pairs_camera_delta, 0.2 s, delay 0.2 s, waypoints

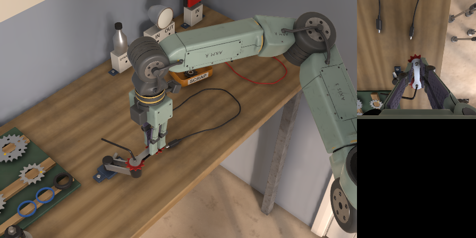R -60 52 1113, 0 69 73, 72 50 -48, 16. Camera 940, 0 -69 -72

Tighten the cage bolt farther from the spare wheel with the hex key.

position x=+0 y=-17 z=-21 rotation rx=-0.3 ry=+0.0 rz=-0.4 grip=+1
